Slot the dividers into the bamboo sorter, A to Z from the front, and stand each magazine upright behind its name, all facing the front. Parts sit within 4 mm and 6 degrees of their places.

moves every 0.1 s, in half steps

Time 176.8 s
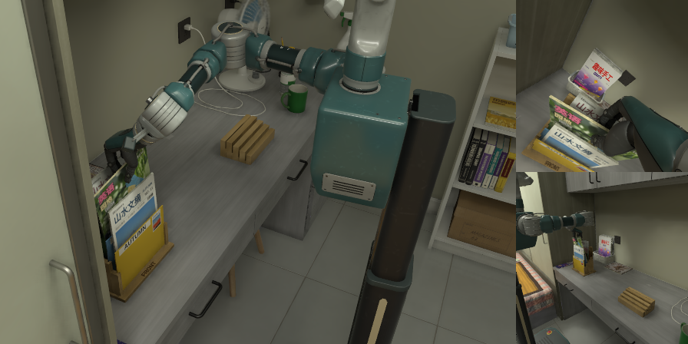C536 R429686501494600505409493541001t518531625i523547623m506547622r491543551l478541551e487629565

hold
hold
R502522518496502504500
R502506513494500503500
R501492507t498518495
R503480503493500504500
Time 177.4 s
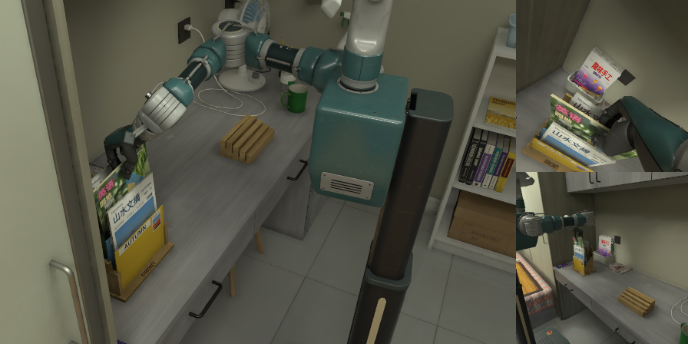C536 R429684502495600503409494541000t518534625i523549624m506549623r490543554l478541551e488628566

R506476503490498507500i499497499m500498499
R507474507489498509500t499515495i498495498m500496498
R507476510487498507500t499513496
R504480513489498506500e520494531
R502482513489498506500
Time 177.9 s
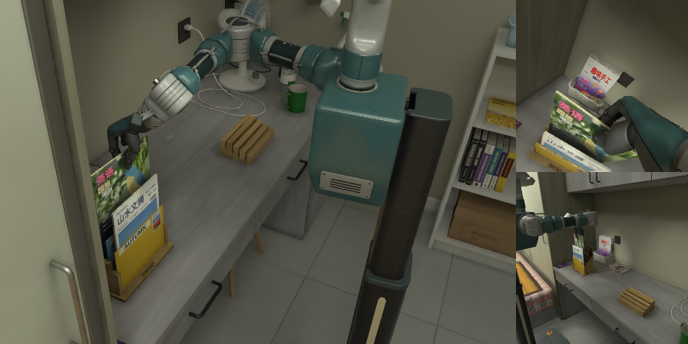C536 R429679505491599494408494540000t518535625i523551625m506550624r490543556l478541551e492628572

R502482513489498506500
R503484511489498503500
R503486511490498502500
R503490506
R501496499497500503500
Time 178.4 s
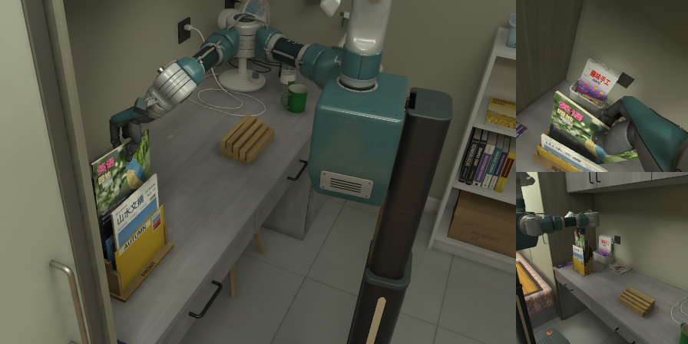C536 R430676507489598486408495539000t518535625i523551625m506549624r490543556l478541551e496628578

R501498496
hold
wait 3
R500502497500498500500
R499504496501494499500
R499506496500492497500t501513496i499493498
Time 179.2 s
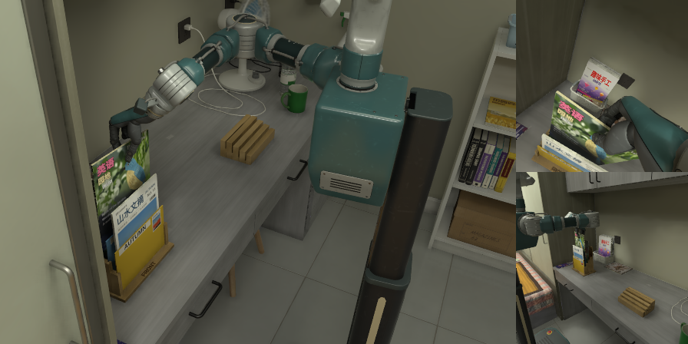C536 R429676507489598486407495537000t518535625i523551625m506549624r490543556l478541551e496628578

R500506497500492497500
R499506499501492499500
R500506497501492499500
hold
R501500496500498500500
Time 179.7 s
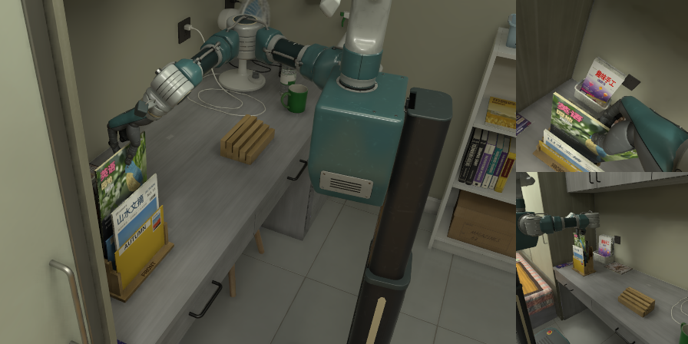C536 R429678507492599486405497531000t518534625i523550625m506549624r490543556l478541551e496629579

hold
R501498499
hold
hold
hold
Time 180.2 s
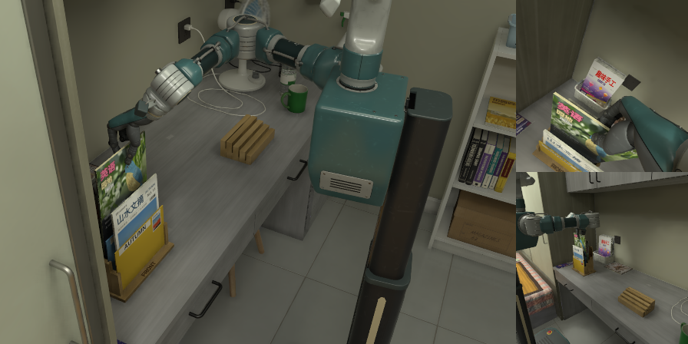C536 R429678507492599486405496531000t518534625i523550625m506549624r490543556l478541551e496629579

R503504497500502497500
R506508497501504496500
R506516497
R506522497
R503528497499500499500
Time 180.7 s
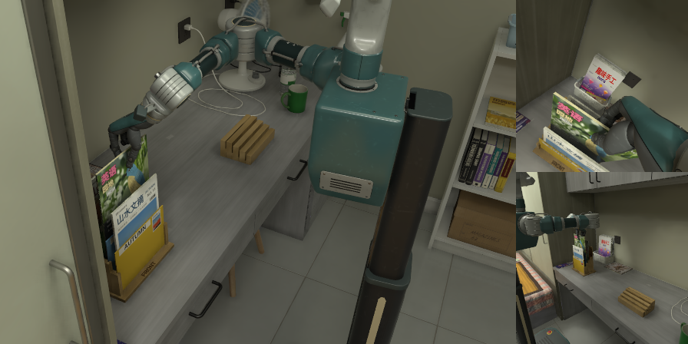C536 R429681507493599487406498533000t518534625i523550625m506549624r490543556l478541551e496630578

R503530497e500510500
R501530499t502513496i498493497m499495498
R503526497
R503516497
hold
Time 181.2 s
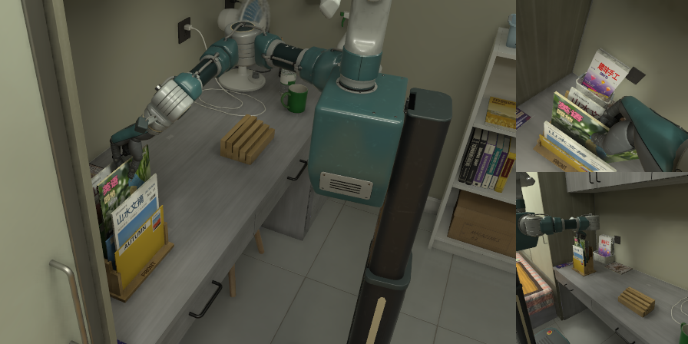C536 R430688507494599486405499533000t519534625i523549625m505548624r490543556l478541551e496633578

hold
hold
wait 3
R504508496501500501500
R506516494501500504500
R508522494503500506500
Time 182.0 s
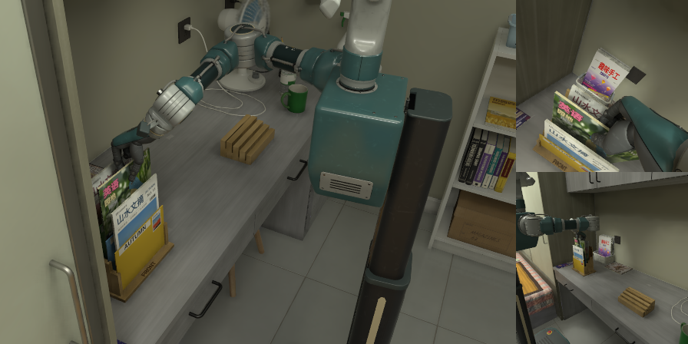C536 R430691507492599487406497533000t519534625i523549625m505548624r490543556l478541551e496634578

R508518494503500506500
R507518496504502510500
R504518496506502511500
R501518496507500513500
R501516496506500511500
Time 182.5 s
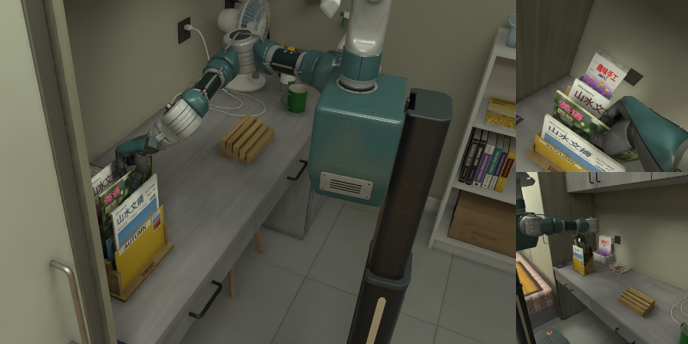C536 R430696506484598491406487533000t519534625i523549625m505548624r490543556l478541551e496638577

R503516497504500510500t500514496i498493496m500497498
R503516497503500508500
R501516499501500507500
R500514497503500506500
R501512499
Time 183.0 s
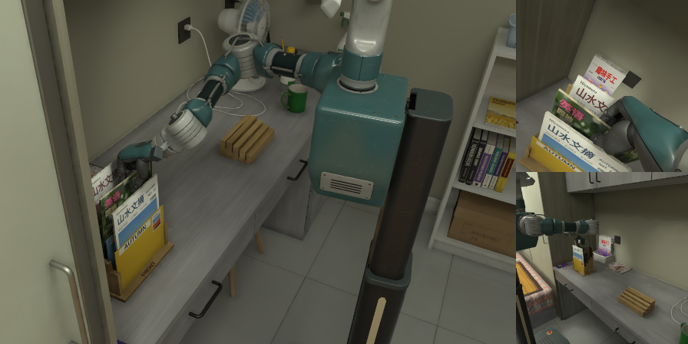C536 R430698506478597494407481532000t519534625i523549624m505548623r490544555l478541551e496641577

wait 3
R503510500499502501500
hold
hold
R504506501t500511497i499495498m500498499
R504500501t500504499i500498499m500499499e501496501
Rt500499500i500501500m500501500
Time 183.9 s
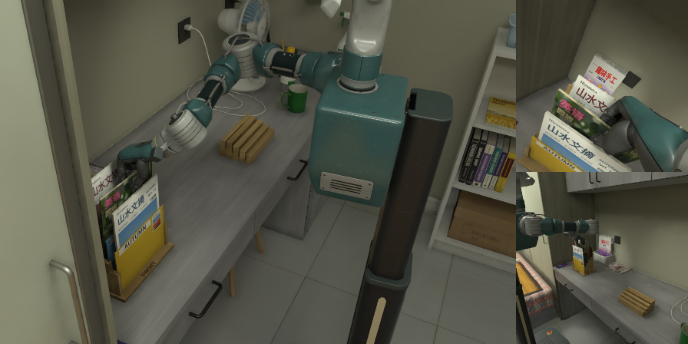C536 R430698506478597494407481532001t519533626i523550624m506548623r490544556l478541551e495641577

R504500499t500499500i500501500m500501500
R503492497t500498500i500502500m500502500
R503484497t500498500i500502500m500503500
R501480493504504499500t499496499i500506500m500507500r500500501l500499501
R501482487507508496500t498499499i500507500m500509501r500500503l501498503
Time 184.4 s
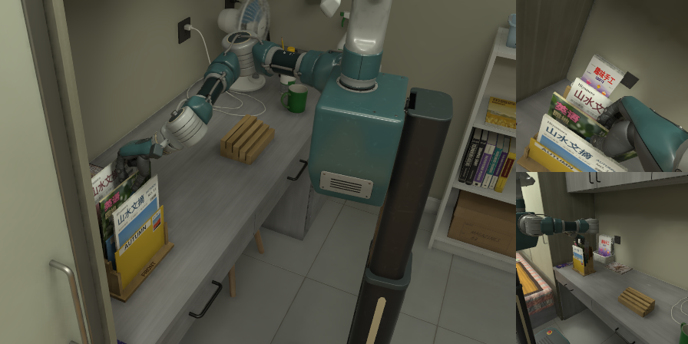C536 R431696506478598495408481534009t519529625i523554624m506553623r490543557l478541551e495639576

R500482480511512494500t497502499i500507501m500508502r500499504l501498505
R501484479514514491500m501505502r500498507
R501488482514514491500t498503500r500499504
R501490484511512494500r500500503l500500503
R501494490506508497500m500501500r500500502
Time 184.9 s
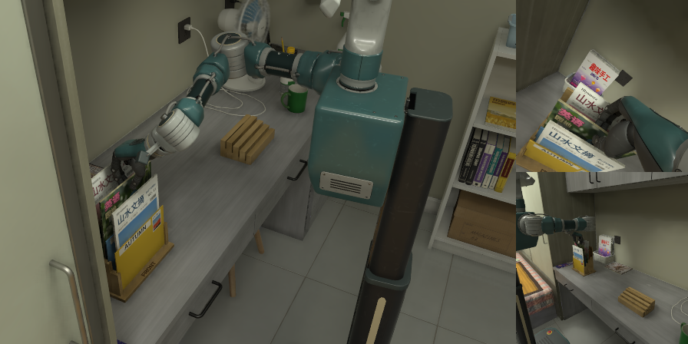C536 R431692503484598507411482542012t516532625i523560625m507560625r490542563l479539557e488637567

Rl500500503
hold
Rr500499501
hold
Rr500499501
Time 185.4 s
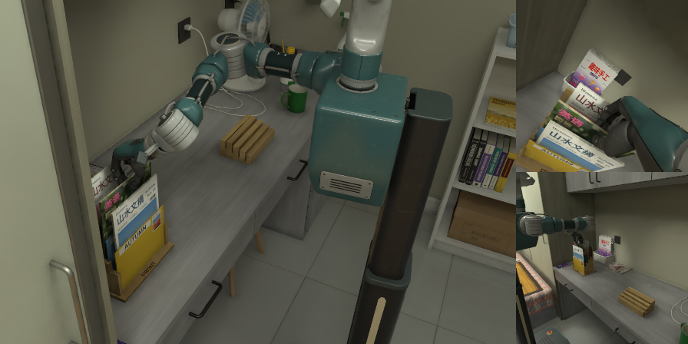C536 R431692503484598507411483543013t516533625i523560625m506560625r490541565l478539559e488636566

hold
hold
R501500493503502500500t499504500i501498500m500497500
R500500492t499506500i501496500m500495500
R500500492501502499500t500506500i500496500m500495500
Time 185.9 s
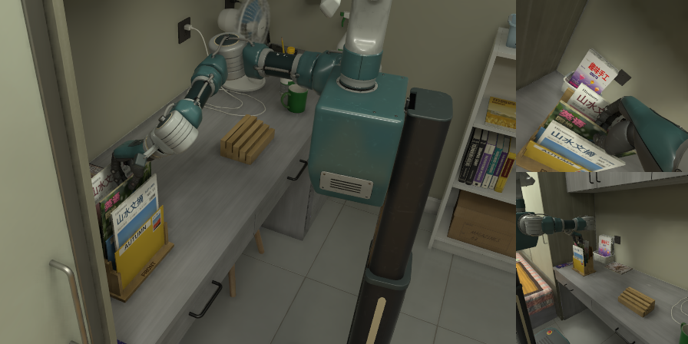C536 R430692502485598509412482543006t515536625i524557625m506557625r490540566l478539559e487636564

R501500496t500506500i500495500m500495500
Rt500506500i500495500m500495500
Rt500501500i500495500m500499500
R501494499t501506498i499498499m500498499
R500490500499498499500t501511496i498497498m499496497r500500498l501500498
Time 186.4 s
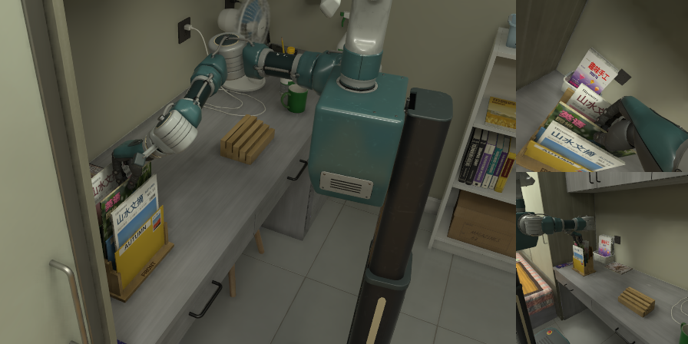C536 R430692502485599509412483543002t515538625i524554626m507555626r490540566l478539559e487636564

R497488503499496496500t501516494i498496497m499494496r500500497
R496488504497494494500t501514495l501500497e504484510
R496492504496494493500i499494498m500493497r500500497
R496492504496494493500i499493498r500500497l501500497
R497494503
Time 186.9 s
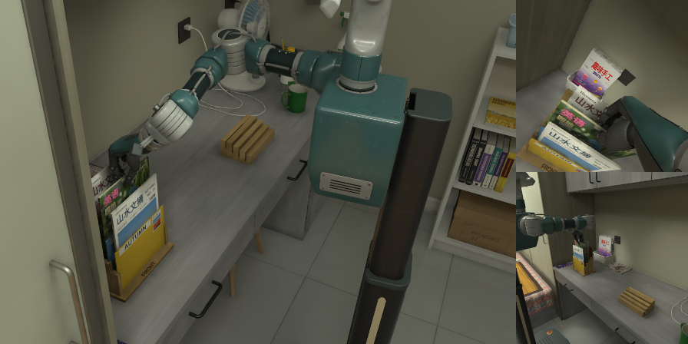C536 R429690503491599505409489540000t515540625i524555626m507555625r491540561l479539555e488634567

Rr500500497l500500498
R503498497500498500500l500500498
R501498496
Rr499501498l500501498
hold
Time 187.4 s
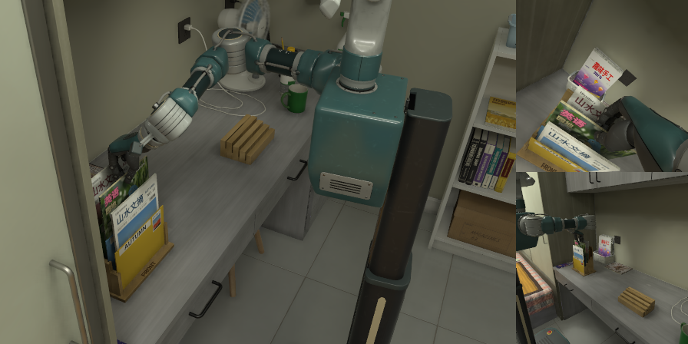C536 R429690503491599505408490539000t515540625i524555626m507555625r490541558l479540552e489634567

hold
R503506497500502500500t501514495r500501499l500501499
R503512497501504499500i498493497
R501516499r500501499l500501499
R501512499r500501499
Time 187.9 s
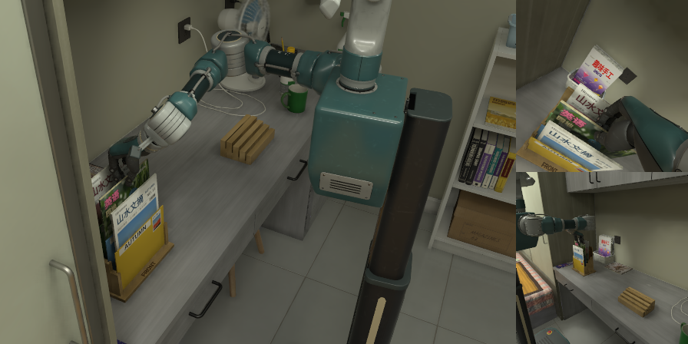C536 R429692503491600505409490540000t515540625i523555625m507555625r490542557l478541551e488635567

R503508497
R503504497501500501500
R501504499503500506500
R501504499506502511500
R501506499510502518500
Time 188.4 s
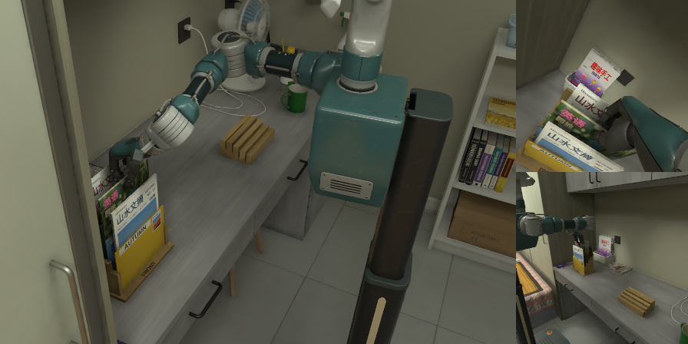C536 R429693504486599508410484541000t515540625i523555625m507555625r490542556l478541551e488636566

R501506499513502524500
R500506500513502527500
R500506500512502528500
R500506500510502524500e494506486
R501506499509502517500m499491496r500501500
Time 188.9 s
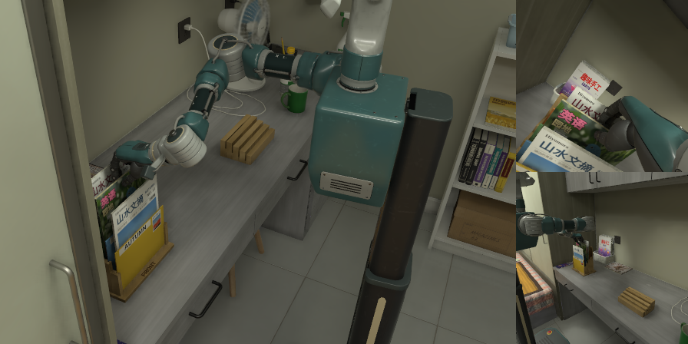C536 R427693504465592517416461539000t515541624i524556626m507556626r490542556l478541551e487637564

hold
hold
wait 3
R503504497t501506498i499495498m499495497
R506506497t501500500i500499500m500499500
Rt500499500i500501500m500501500
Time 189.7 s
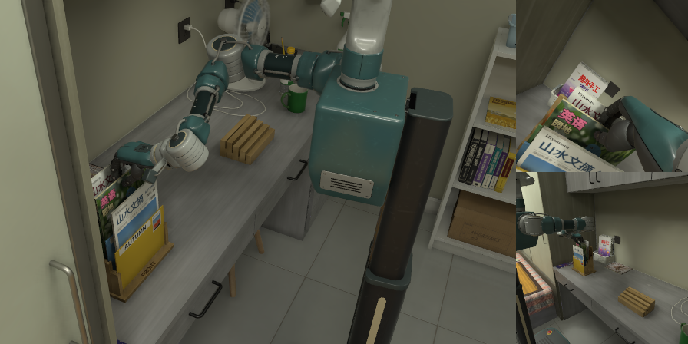C536 R428693504463591518418459539002t515540624i524557626m506557627r490543556l478541551e486637563

R506502497t500498500i500501500m500501500
R503484497t500498500i500502500m500502500
R503462497t500497500i500503500m500503500
R513446493501500501500t500495500i500504500m500503499r500498503l500500502e500472506
R527450487501498504500t500503500i500495499m500494498r500497510l501498509e499468501
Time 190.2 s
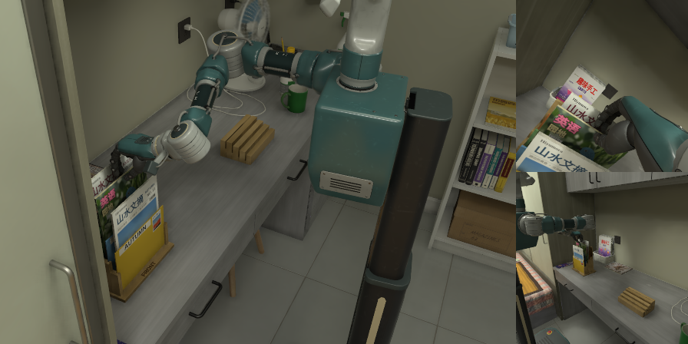C536 R429686504463591519418459539010t515536624i524561626m506561626r490542558l478541552e486635563

R544468478503498506500t500505500m500492499
R552492475503498506500t500505500m500494500
R553506474503498506500t500505500i500495500m500495500
R545508480501498504500t500503500i500496500
R528506486t500503499i499500500m500498499
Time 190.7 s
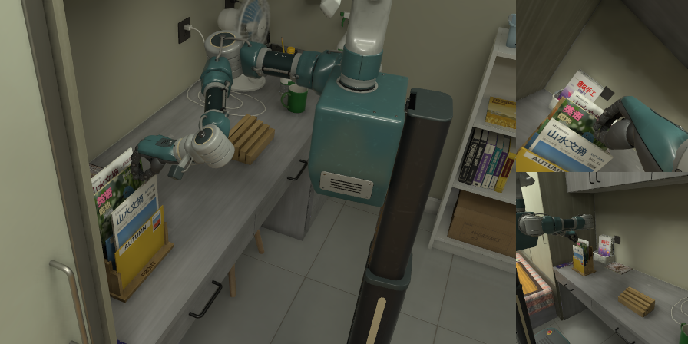C536 R441684499458589519419454536000t515542625i524552626m507552626r490540566l479539560e485634561

Rt501507498i499498499m499496498r500500498l500500498
Rt501506498r500500497l500500497
hold
Rm500497499r500500497l500500497
hold
Rr500501498l500501498
hold
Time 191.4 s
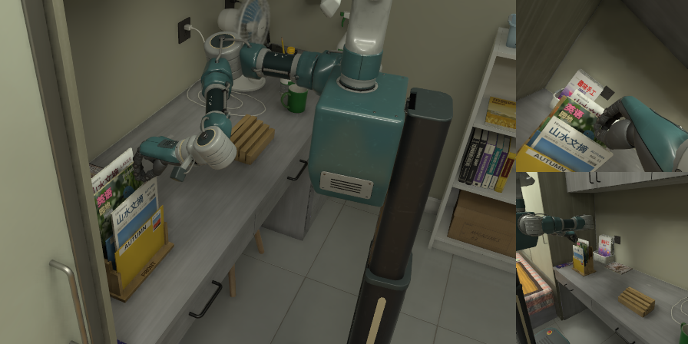C536 R441684498459589519419454536000t515543624i524553625m506552626r490541561l479540555e485635560

hold
R503518497
R503538497e499516493
R501554496
R500554497
R500552497
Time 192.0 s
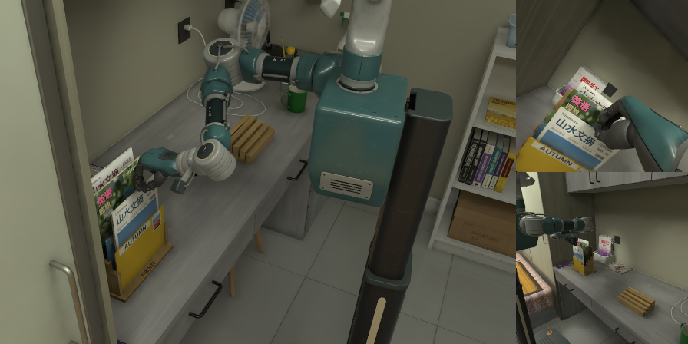C536 R441694498459589519419454536000t515543624i524553625m506552626r490541561l479540555e485640559

R500542497
R494526500
R487514504e501500501
R482504507e501492504
R480500509e501492504
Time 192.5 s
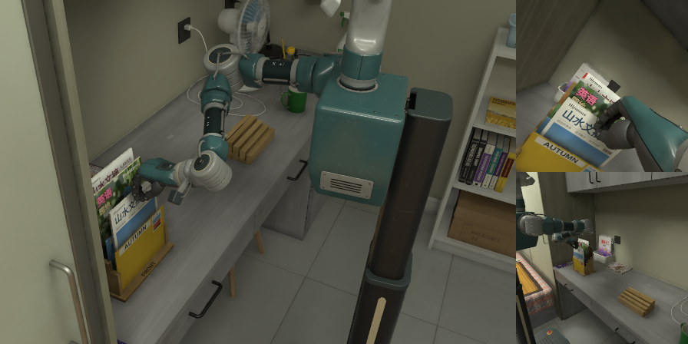C536 R438700499459589519419454536000t515543624i524553625m506552626r490541561l479540555e485642559

R480500509
R483496506
R493480501
R504464496
R508450494
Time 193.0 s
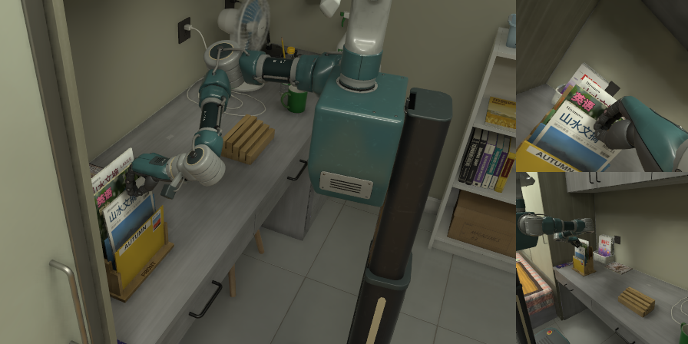C536 R435697501459589519419454536000t515543624i524553625m506552626r490541561l479540555e486640560

R506450494501500501500e499472504
R503466497e499476501
hold
hold
hold
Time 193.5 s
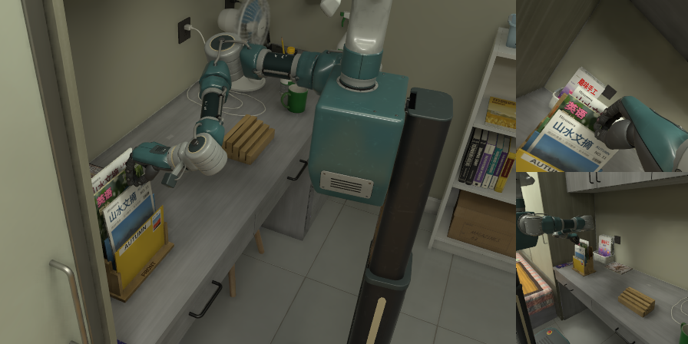C536 R436690501458589520419454536000t515543624i524553625m506552626r490541561l479540555e485636561

hold
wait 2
R503478497
R503458503t500503499i500499500m500498499
R514446528t499490502i501512503m501511502r500500501l500499501
R528452560499500499500t499464503i502532504m501531504r500500502l500500502e533464566
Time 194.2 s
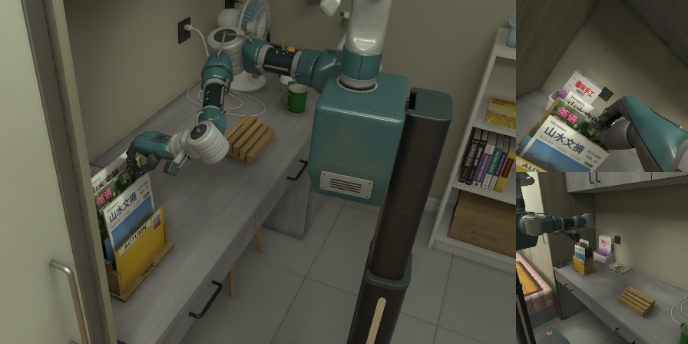C536 R438682504458589520419454536003t515540625i524558627m507556627r490541561l478540555e487633564

R541466590t499449500i502544501m502549501r499501503l500500503
R548480605500500497500t501454497i500540496m499539499r499501503e573472602
R551492611500500497500i498525495m499526496r500500502e589478606
R551492608500500497500m499511497l500500501e602482602
R549494604500500497500r500499501e613490596
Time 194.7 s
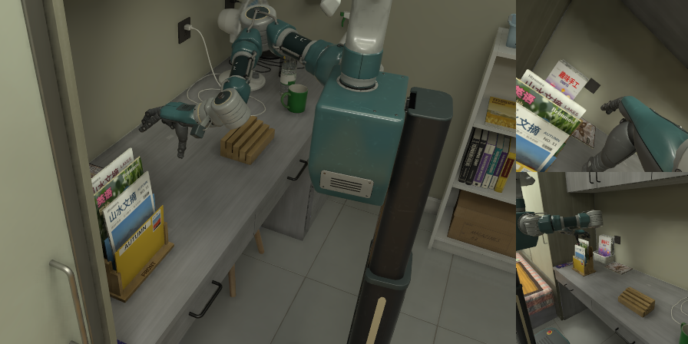C536 R450678531460590518418456537096t515488623i524604625m507605626r490541565l478540558e506626589

R546494598500500497500t500499500r500499501e617492581
R536494577l501499501e601490562
R525496552
R513498524
hold
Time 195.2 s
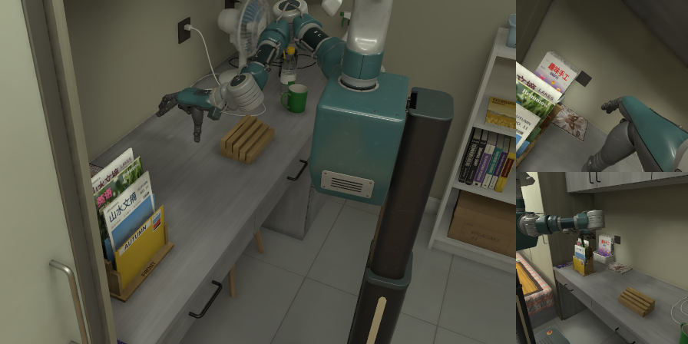C536 R456678546461590518417457537096t515488623i524605625m507606625r490540566l479539559e527625602

hold
hold
hold
B502500500
B509500500
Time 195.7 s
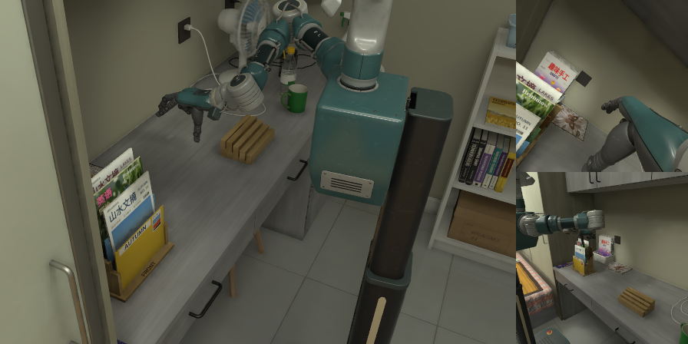C536 R456678546461590518417457537096t515488623i524605625m507606625r490540566l479539559e527625602

B520500500
B532500500
B541500500
B548500500
B551500500
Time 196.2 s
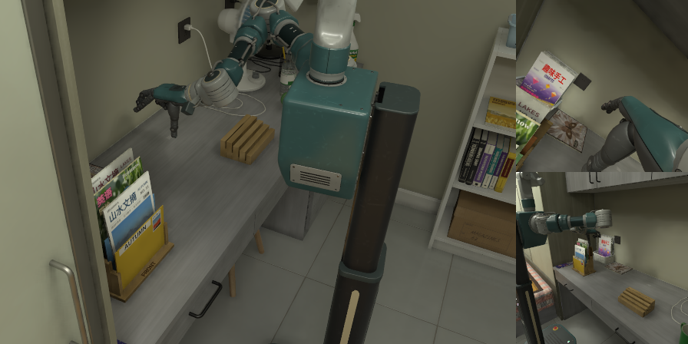C536 R438678551461590518417457537096t515488623i524605625m507606625r490540566l479539559e512625607

B552500500
B550500500
B546500500
B540500500
B531500500
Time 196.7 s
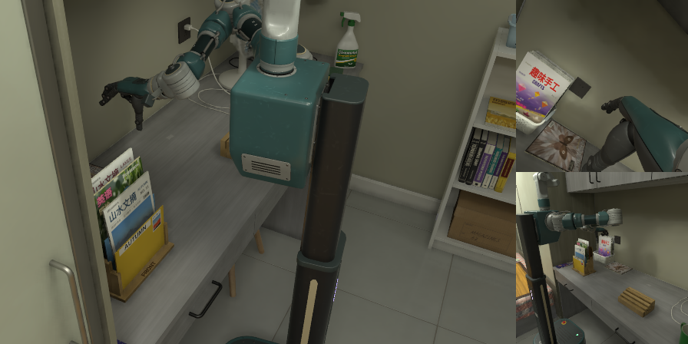C536 R415678558461591518417458537096t515488623i524605625m507606625r490540566l479539559e488625614

B521500500
B510500500
hold
hold
hold
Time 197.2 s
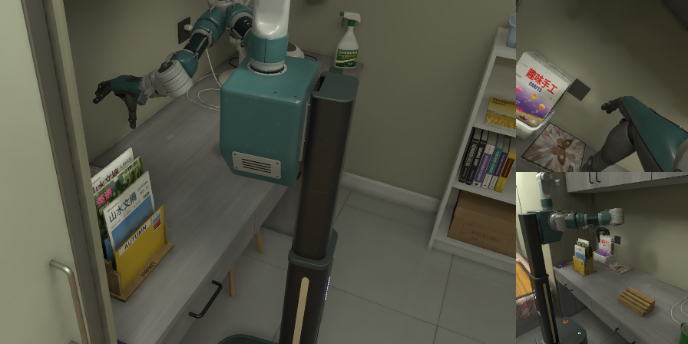C536 R413677559461590518418457537096t515488623i524605625m507606625r490540566l479539559e483625615

hold
hold
hold
hold
hold
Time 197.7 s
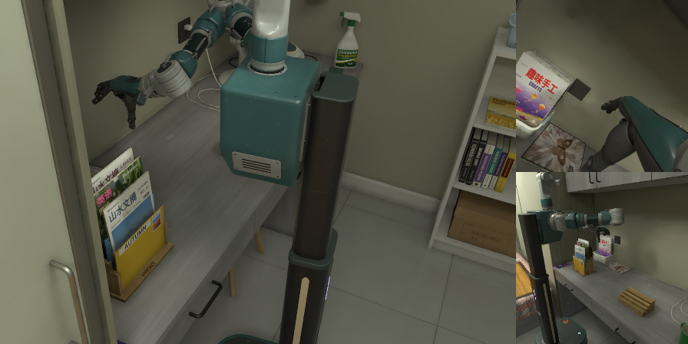C536 R412678559461590518417457537096t515488623i524605625m507606625r490540566l479539559e483625615

R483498500493498499500
R459500502482494496500
R429504507470490493500
R408512508460488492500e514504505
R391530508453486491500e497508500
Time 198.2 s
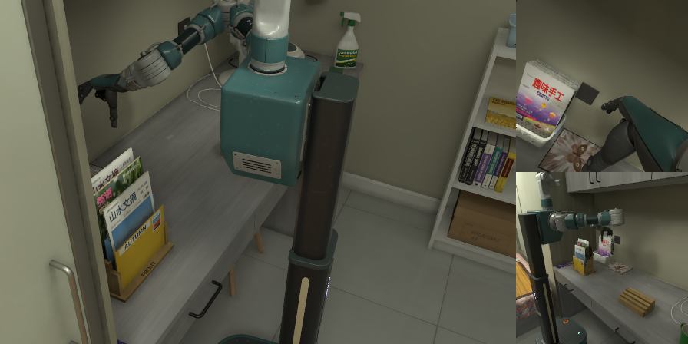C536 R397680560466594495413471539096t515488623i524605625m507606625r490540566l479539559e485625616

R386550508450486491500e482520493
R394578508455486492500e466536486
R411602508463488495500e460550481
R431614505470492496500e453556474
R445626502477494497500e454568469
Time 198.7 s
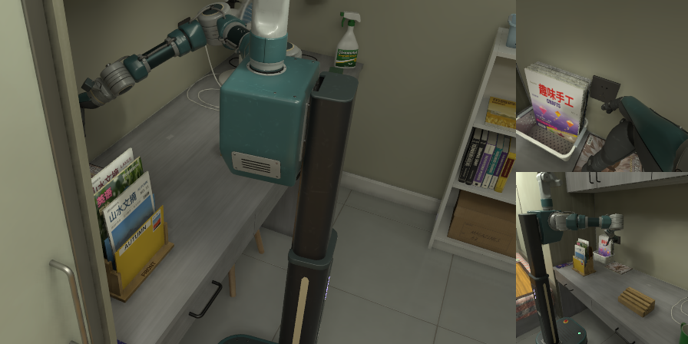C536 R374703561475589461407490537096t515488623i524605625m507606625r490540566l479539559e476634612

R458632501484496499500e454576464
R467638499490498499500e458580459
R473636499492498500500
R479630499493498499500
R483604500494500500500
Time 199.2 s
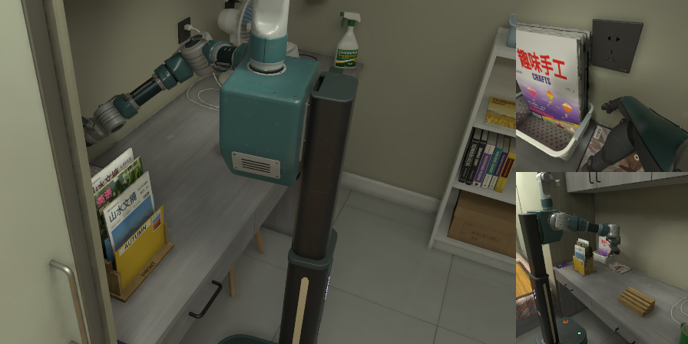C536 R366735561478585453406495534096t515488623i524605625m507606625r490540566l479539559e467652602

R489572497497500500500
R494538497
R500512497500500500500
hold
hold
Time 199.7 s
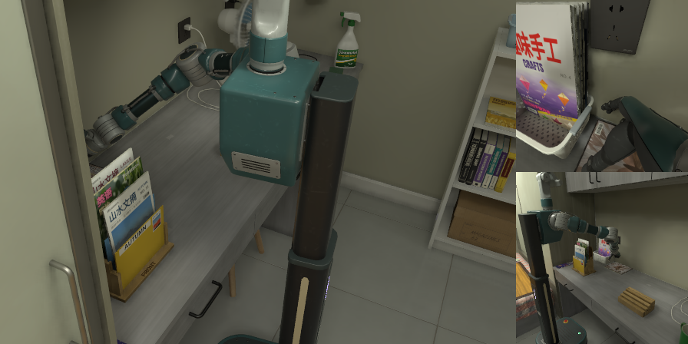C536 R365742561478585452406495534096t515488623i524605625m507606625r490540566l479539559e464658597

hold
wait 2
R500516489
R497532480
R495544473
R491542475
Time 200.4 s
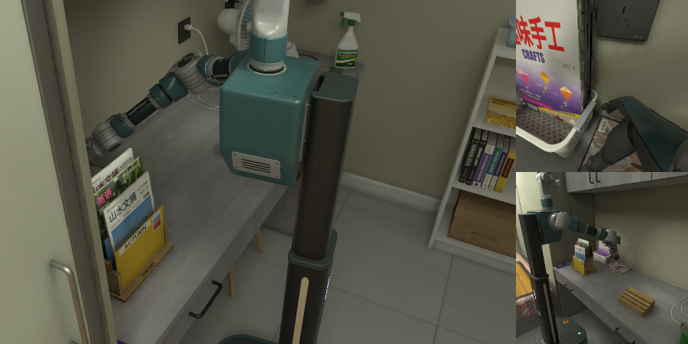C536 R363749558478585452406495534096t515488623i524605625m507606625r490540566l479539559e463663594

R494546475
R494544475
R497536477
R497528483
R498524487
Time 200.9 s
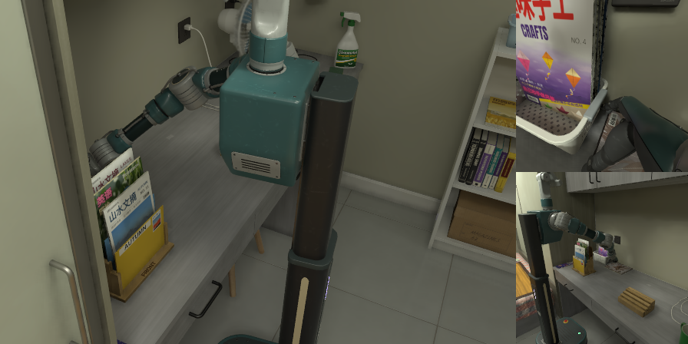C536 R362759553478585452406495534096t515488623i524605625m507606625r490540566l479539559e460671585

R497518489
R500516489
R501514490
R503512491m499501500
hold
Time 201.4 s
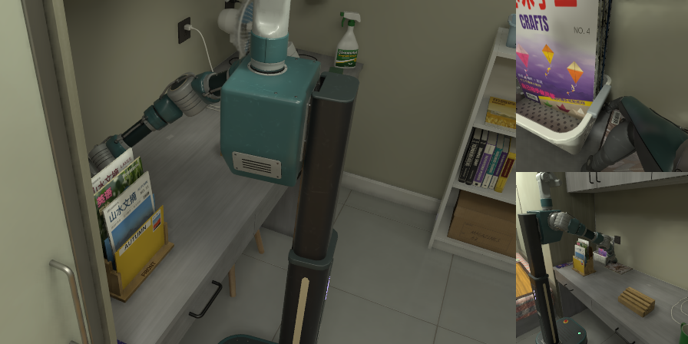C536 R361761552477585452406494534096t516488623i523605625m508606625r490540566l479539559e459674581

Rt498500500m497501500
hold
Ri502502499
R507504501
R510502513500502497500t498501500m496501501
R515502531500508497500t497501500i503503499
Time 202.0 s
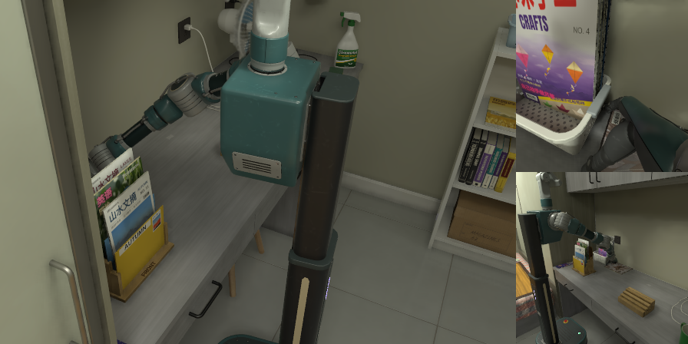C536 R361761552477585452406494535096t516487623i524603625m508607625r490540566l479539559e459674581

R522502552500516497500i501504499m496501501
R526502568499520499500i500503499m496500500
R529504573499524499500t498500500m496499500
R529504570500524497500m496498500
R531504569500524497500t500499500e543514525
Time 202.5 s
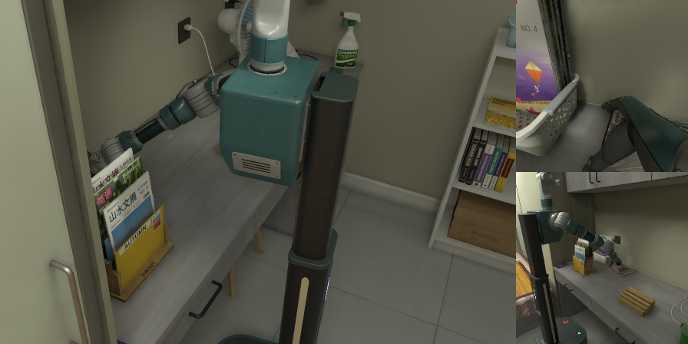C536 R365761567469584456413494549096t514488623i524606624m506608625r490540566l479539559e470679589

R533504569500524497500m496497501e541512524
R535504567500524497500t501500500e543514522
R539506566500526497500t501500500m497497501e545516519
R542506566500526497500i499500500
R540506565500526497500m496497500
